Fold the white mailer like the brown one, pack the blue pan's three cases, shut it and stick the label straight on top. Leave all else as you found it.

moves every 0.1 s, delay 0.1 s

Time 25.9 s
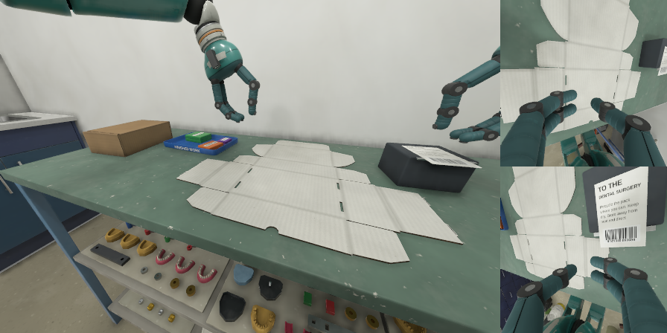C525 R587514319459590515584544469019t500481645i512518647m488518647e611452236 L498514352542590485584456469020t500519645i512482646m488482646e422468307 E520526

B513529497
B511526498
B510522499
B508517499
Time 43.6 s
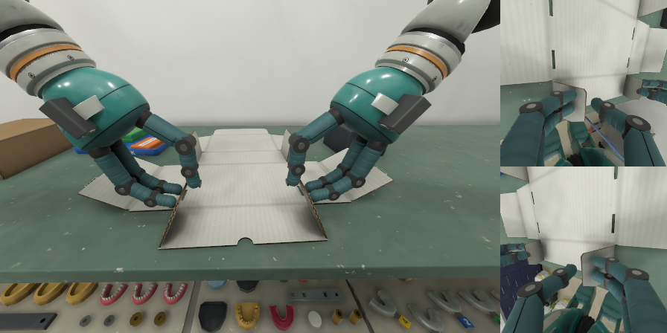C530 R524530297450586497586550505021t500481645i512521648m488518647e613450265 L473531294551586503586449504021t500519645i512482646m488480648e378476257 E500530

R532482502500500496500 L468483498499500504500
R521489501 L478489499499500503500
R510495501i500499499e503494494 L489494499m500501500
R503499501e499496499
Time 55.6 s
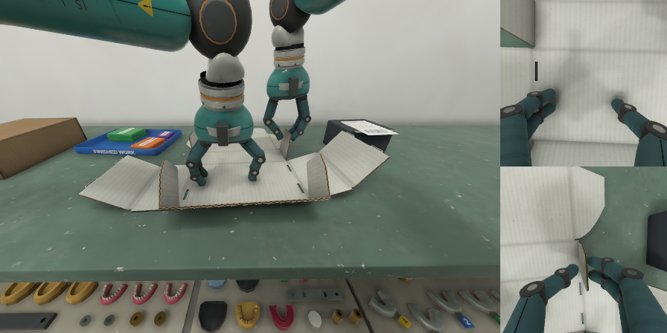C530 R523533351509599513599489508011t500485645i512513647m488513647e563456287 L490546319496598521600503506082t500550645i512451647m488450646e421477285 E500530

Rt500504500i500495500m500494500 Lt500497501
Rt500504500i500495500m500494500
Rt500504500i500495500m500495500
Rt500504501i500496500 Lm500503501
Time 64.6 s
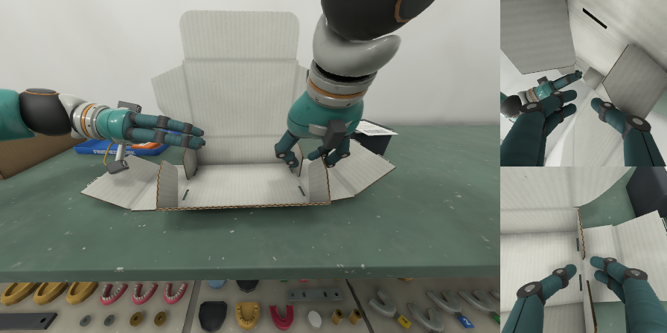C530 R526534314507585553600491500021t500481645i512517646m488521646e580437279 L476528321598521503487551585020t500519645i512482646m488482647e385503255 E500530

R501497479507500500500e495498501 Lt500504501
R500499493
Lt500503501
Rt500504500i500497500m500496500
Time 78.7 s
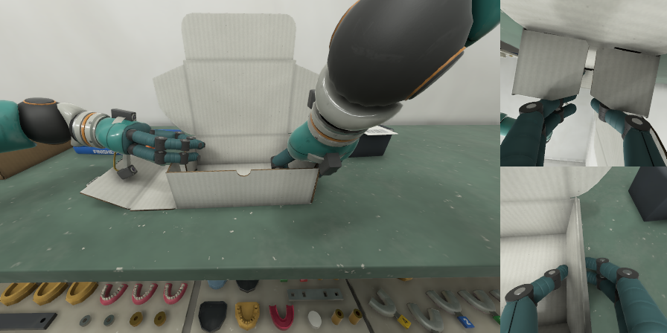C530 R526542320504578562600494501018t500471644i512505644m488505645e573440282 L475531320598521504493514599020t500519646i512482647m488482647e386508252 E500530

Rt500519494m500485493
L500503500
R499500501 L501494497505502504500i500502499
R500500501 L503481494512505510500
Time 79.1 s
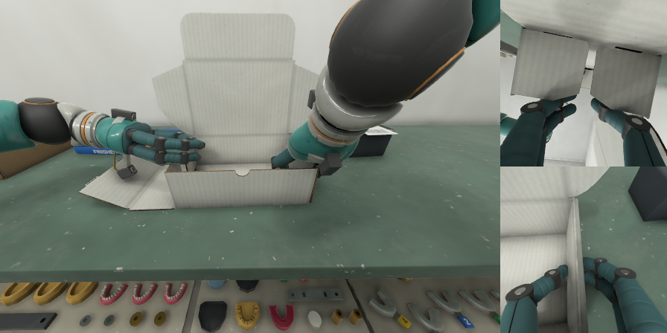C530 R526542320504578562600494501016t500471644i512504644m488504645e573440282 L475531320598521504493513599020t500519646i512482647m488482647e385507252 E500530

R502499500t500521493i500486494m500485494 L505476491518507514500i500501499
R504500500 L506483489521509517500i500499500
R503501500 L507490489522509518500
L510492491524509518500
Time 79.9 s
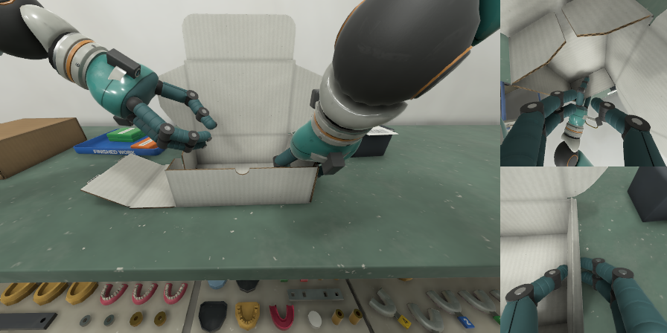C530 R527542320504578562600494501014t500471644i512501644m488501645e574440282 L485521316581558510524453585020t500519646i512483647m488482647e384487261 E500530

L531495509528509511500
L531495509528509511500
L530496509528509510500
L531496509528509510500
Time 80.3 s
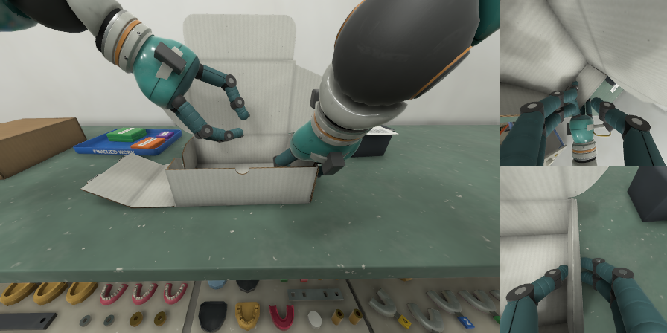C530 R527542320504578562600494501013t500471645i512502645m488501645e574440282 L499519320573564524544428554020t500519646i512482647m488482647e392484270 E500530

L535497511526508510500
L539499513523507509500
L546503516516505506500e542505522
L551507519507502503500e549506521
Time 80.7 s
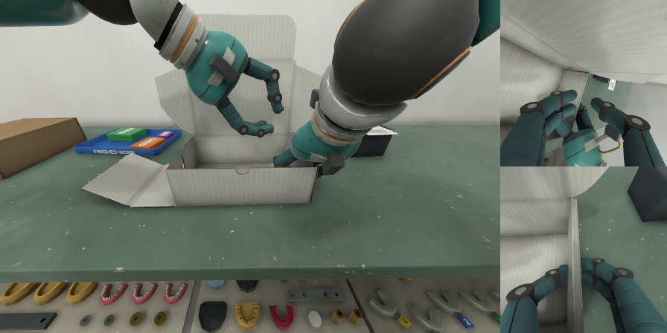C530 R527542320504578562600494501013t500471645i512502645m488501645e574440282 L515518325569562538559422520020t500519646i512482647m488482647e407485278 E500530

L539510515e539507514
L518513506e518509504
L503514501e504509499
L498512500
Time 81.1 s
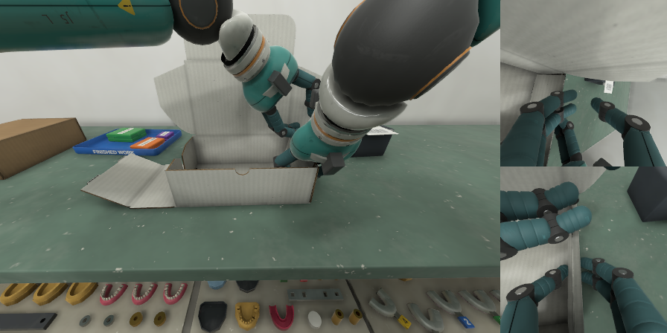C530 R527542320504578562600494501013t500471645i512501645m488501645e574440282 L528523330568561540561422516020t500519646i512482647m488482647e417488282 E500530

L498510500
Ri500489495m500489495 L498511500500500500500
Rt500514495i500494497m500494497 L498510501m500495502
Rm500493497 L497508501m500491503
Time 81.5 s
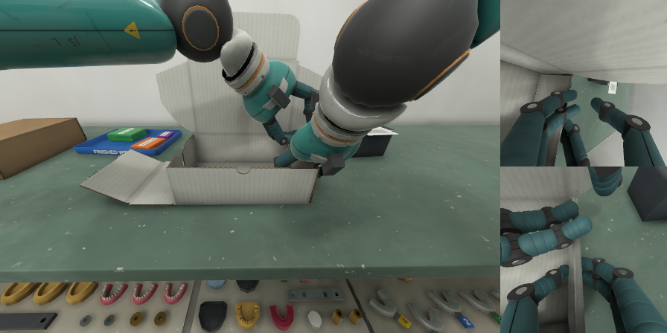C530 R527542320504578562600494501012t500473645i512502645m488501645e574440282 L528526330569561540560422516015t500519646i512484646m488490644e417490281 E500530

Rt500513496i500493497 L497507501i500497501m500488504
Li500496501m500486504
Rt500515496i500491497m500490497 L498507501i500495501m500484505
Lm500482505
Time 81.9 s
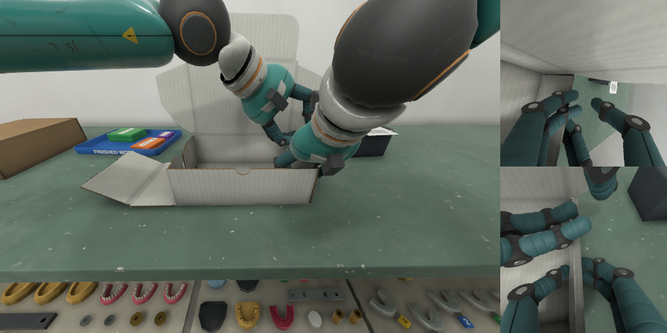C530 R527542320504578562600494501012t500473644i512502645m488502645e574440282 L527526330569561540560422516014t500519646i512485646m488491644e416490281 E500530

L497507501i500494502m500480505
Lm500479506
Li500494502m500477506
Lm500476506
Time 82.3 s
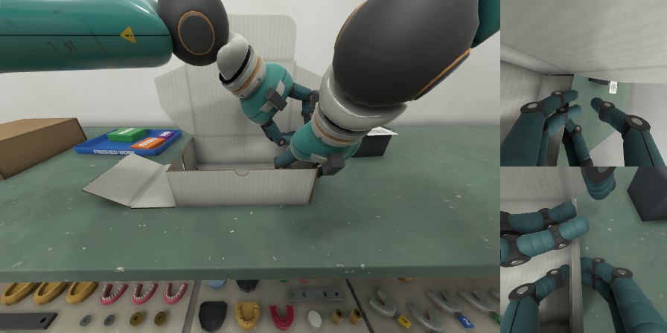C530 R527542320504578562600494501011t500473645i512501645m488501646e574440282 L527526330569560540560421516016t500519646i512484646m488490644e416490281 E500530

Lm500475505
Rt500515494i500491496m500490495 Lm500474505
Rt500518493i500489495m500488494 Li500495502m500473505
Rt500519493m500487493 Li500495501m500472504
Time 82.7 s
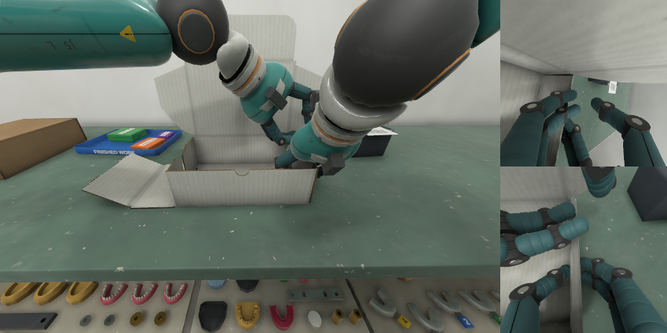C530 R527542320504578562600494501010t500474645i512501645m488501646e574440282 L527525330569560540560421516017t500519646i512482647m488488645e416490281 E500530

Rt500520492i500487494m500486492 L497510501m500471504
Rt500521491i500486493m500484492 L496510501m500471504
Rt500520492i500486494 L495510501m500471504
Ri500486494 Li500497501m500470504
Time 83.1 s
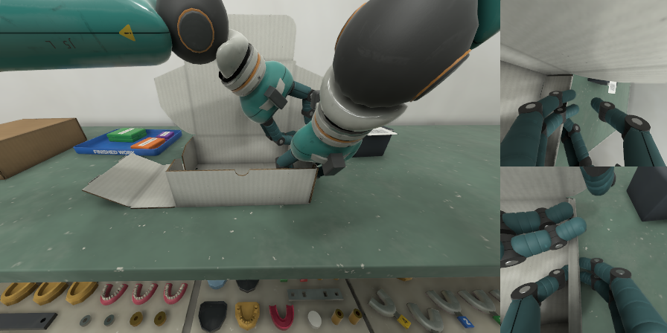C530 R527542320504578562600494501004t500478644i512499645m488499645e574440282 L527525330569560540560421516019t500519646i512480647m488486645e416490281 E500530

Li500498501m500470504
Lm500469504
Li500499501m500469504
hold
Li500500501m500468504
Li500501500
Lm500467504
Rt500516494i500490495m500489495 L496512501i500501499
Rt500512496i500493497m500492497 L496516501i500501499m500466504
Rt500507497i500496498m500495498 L497521501i500501499
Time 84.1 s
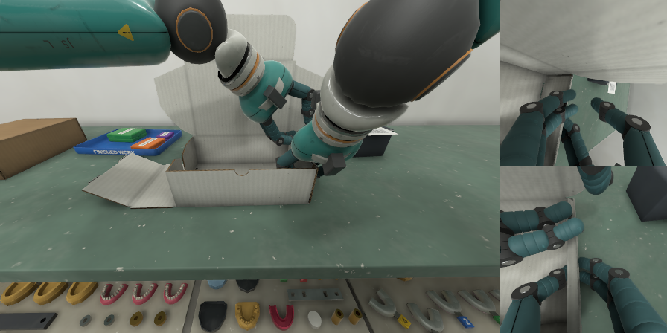C530 R528542320504578562600494500004t500478644i512499645m488499646e574440282 L527525330570560540559421515019t500519646i512481647m488485646e416490281 E500530

Rt500501499i500499499m500499499 L498525501m500465504
Rt500499500i500500499m500500499 L499526501m500462505
Rt500497500i500501499m500501499 L499524501m500459506
Lm500455507
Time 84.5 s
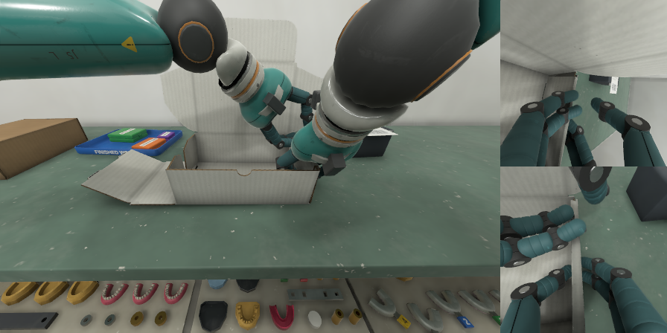C530 R528542320504578562600494500009t500477644i512503646m488502646e574440282 L527527330570560540559421515014t500519646i512485645m488492643e416491281 E500530

Li500496502m500452507
Rt500501500i500497499 Li500494502m500450506
Rt500504500m500498499 Li500493503m500448506
Rt500506500i500496499 Lm500447505
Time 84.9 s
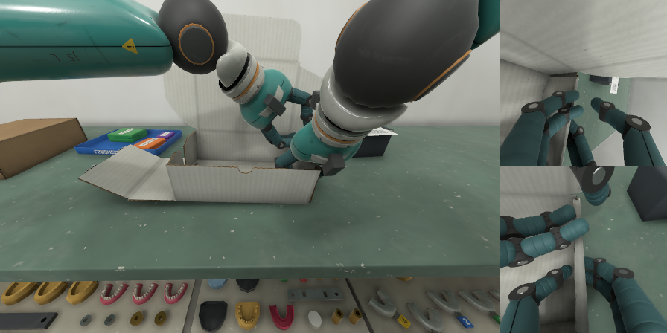C530 R527542320504578562600494501010t500477644i512504646m488503646e574440282 L527527330570559540559421515013t500519646i512486645m488493643e416492281 E500530

Rt500507500m500497498 Li500492503m500445505
Rt500506500i500495498 Li500491503
Rt500506500m500496498 Li500491503m500446504
Rt500506499i500494497 Li500490503
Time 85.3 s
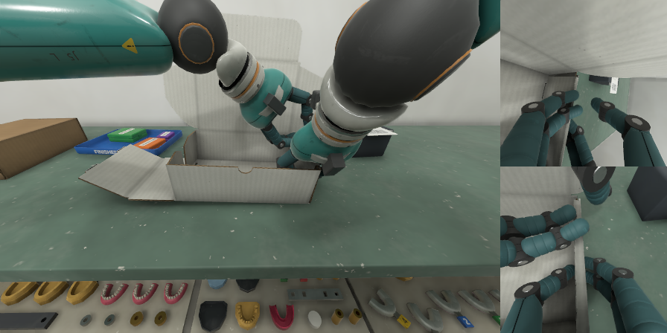C530 R527542320504578562600495501006t500481645i512504647m488503646e574440282 L527527330570559540559421515014t500519646i512485646m488491644e416492281 E500530

Rt500506498
Rt500506498i500493497m500495498 Li500490503
Rt500507497m500494497 Li500490503
Ri500492496
Rt500508497i500491496 Li500490504
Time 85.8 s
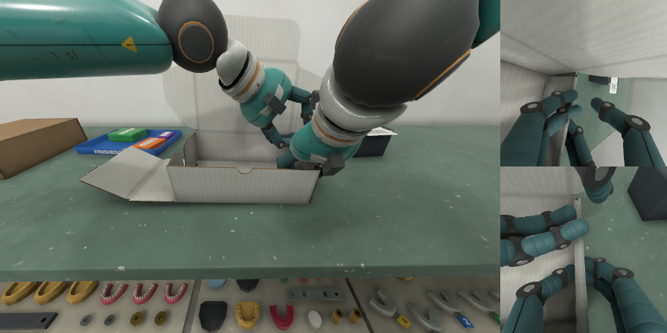C530 R527542320504578562600495501005t500482644i512504646m488503646e574440282 L527526330570559540559421515016t500519646i512483646m488490644e416491281 E500530

Rm500493497 Li500489504
Ri500490496
Rt500509496i500490495m500492496 Li500489503
hold
Rt500510496i500489495m500492496 Li500488503
Ri500489494
Rt500511496m500491496
Ri500488494
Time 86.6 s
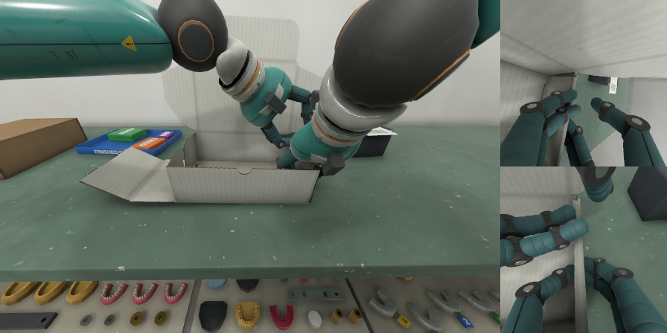C530 R527542320504578562600494501005t500481644i512503646m488503646e574440282 L527526330570559540559421515016t500519646i512483646m488489644e416491281 E500530

Rt500512496
Ri500488494
Rt500513495m500491495
Ri500487493m500490495 Li500488504
Rt500514494
Ri500486493
hold
Rt500515494m500489495
Ri500485492m500489494
Rt500516493
hold
Rt500518493i500482492m500486494
Rt500510494i500494493m500499495 L498517501i500488503
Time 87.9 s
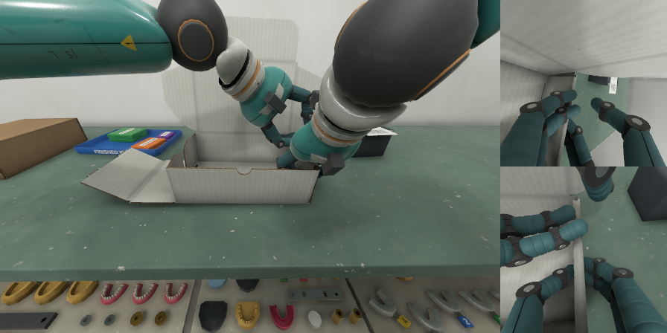C530 R527542320504578562600494501004t500482644i512503646m488502646e574440282 L527526330570559540559421515017t500519646i512482646m488488644e416491281 E500530

Rt500501497i500512496m500515497 L498509501
Rt500498497i500516496m500518497 L499501501i500489503
R502499501t500496499i500517498m500519499 L499496501
R502485495497502500500t500494501i500516503m500516503 L497491500i500501500
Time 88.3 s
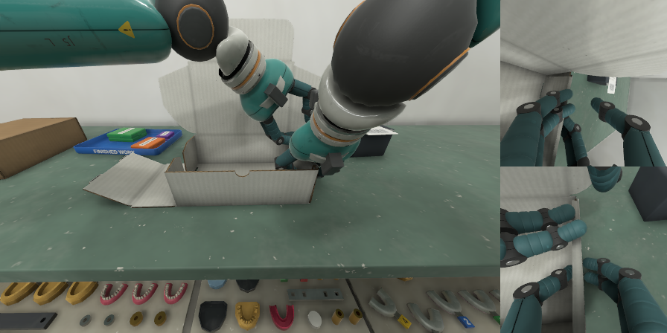C530 R527542320504578562600495501017t500480642i512513642m488515643e574439282 L527523330569560540560421516029t500519646i512472649m488474648e416489281 E500530

R500466489493505500500t500494501i500512504 L495488500t500498500i500509498m500474500e496487501
R499455489486505499500t500494501i500508504m500506503e510461480 L479491495499504505500t500496500i500514497m500509499
R500454492479503499500t500495502e522474481 L460497488497510510500m500500497
R487466504477501500500t500498502m500501501e513494493 L446499484496513513500m500502497
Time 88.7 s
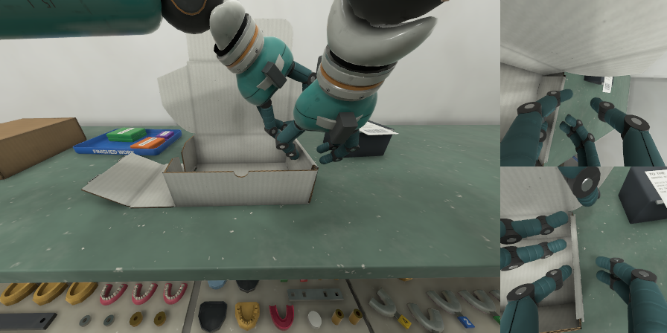C530 R527527316508586550600493496037t500473643i512527646m488527646e580426274 L521518328567564537564425514031t500517646i512481648m488457649e410480281 E500530

R466485520479500501500 L441501484495514514500m500501498
R451507526483499501500 L438502488495513512500m500511499
R450525521488499501500 L436505493495511509500m500512500
R464540514493500500500 L435504495496510506500m500512500
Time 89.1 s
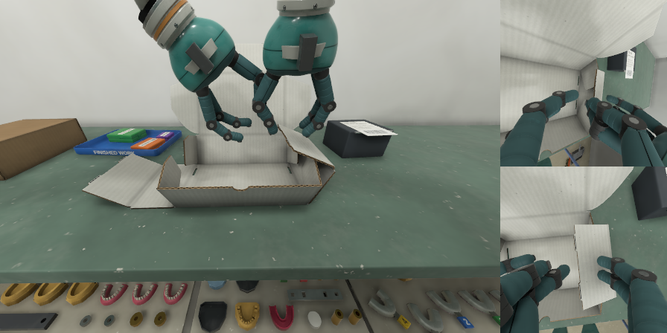C530 R512522322506597525600494499041t500470645i512528647m488528646e567434281 L495519323560577522578438505025t500517646i512485647m488463647e394472273 E500530

R487559511 L437502492496510505500m500512500
R501560507 L437505492496510506500m500512500
R506551502m500511505e493527508 L435506499497508505500m500513500
R503527503m500508503 L436507502497507504500t500498499i500502499m500500499
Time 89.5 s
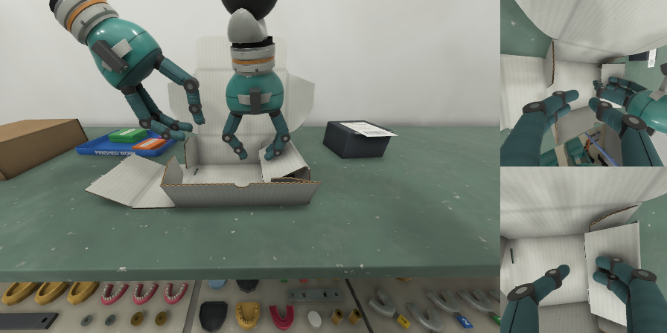C530 R505542325507598520600493499038t500471645i512527646m488525646e559448286 L468521321555583510583445497018t500516646i512485647m488477647e381471262 E500530

R500512501m500504501 L437506502498504502500t500495498i500505499m500501499
R500511497m500501500 L439510501498502501500t500500499i500501500m500505500
Rt500498501m500498500 L443513503497500501500t500502500i500499500
Rm500497500 L456511504t500503501
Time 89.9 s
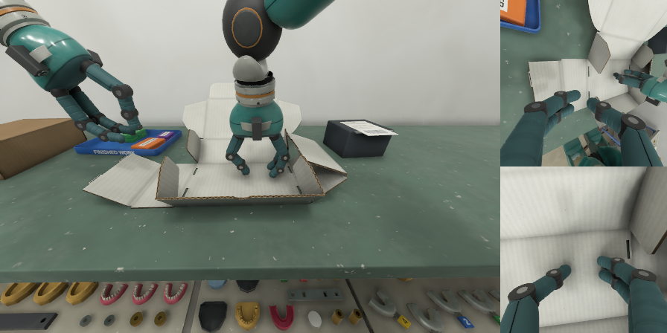C530 R505545326506597522600494498039t500473645i512527647m488530647e559449286 L441523322554584505584447495012t500513645i512488646m488481647e374470253 E500530

Rt500497501 L475507503
Rt500496502m500496500 L490503501
L497501501499500500500
Rt500495502m500495500 L499500501
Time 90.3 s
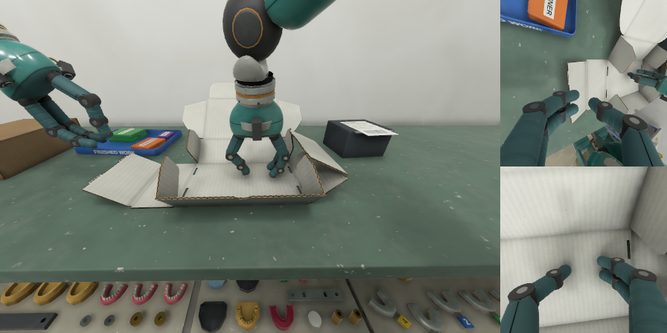C530 R505545326506597522600495498039t500473645i512527647m488530647e559449286 L431525322553585504585447496013t500516645i512486646m488485647e373471251 E500530

hold
Rm500494500
Rt500494502
Rm500494500
Rt500494502m500493499
Rt500494502
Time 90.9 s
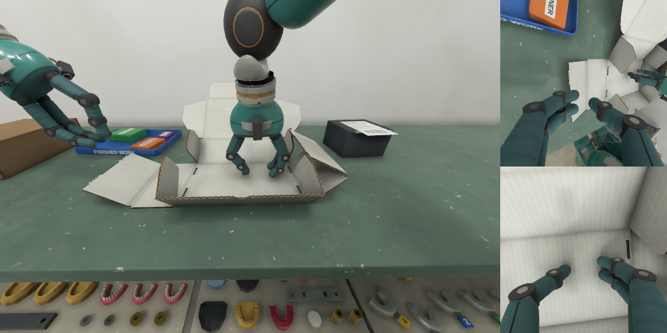C530 R505545326505597522600495498039t500473645i512527647m488529647e559449286 L431525322553585503585447496013t500516645i512486646m488485647e373470251 E500530

Rt500493502
R501511497499500499500
L500501502
Rt500492502m500499500
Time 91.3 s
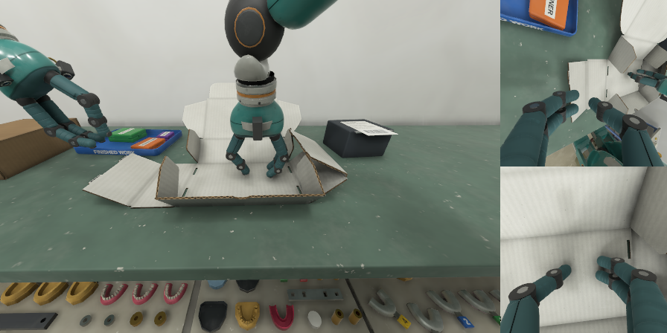C530 R505545326505598522600496498036t500473645i512527647m488525646e559449286 L431525323553585504585447496013t500516645i512486646m488485647e373471251 E500530

Rt500491502
Rm500500501
Rm500501501
Rt500490503 L501500501499499500500t500504500i500496500m500496500
R501510498500500498500m500502501 L509500503491492496500t500513500i500487500m500487500
R501510497501500499500m500503501 L517499505483483492500t500520500i500479500m500479500
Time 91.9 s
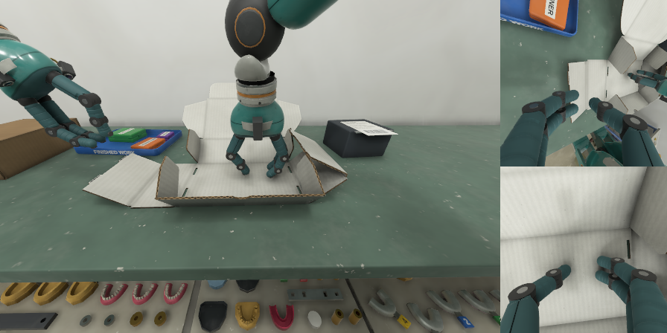C530 R505545326505597522600496498036t500473645i512527647m488525646e559449286 L433525323555584502583445503021t500520646i512482646m488482647e374471253 E500530

R501510498501500499500t500489502 L522499506479479490500t500525500i500475500m500476500
R501510498501500498500m500504501 L522498505478479490500t500527500i500472500m500472500
R501510498502500498500m500505501 L522498505478479490500t500527500i500471500m500471500
R501510498502500499500t500488502 L522498505478478490500t500521500i500477500m500476500
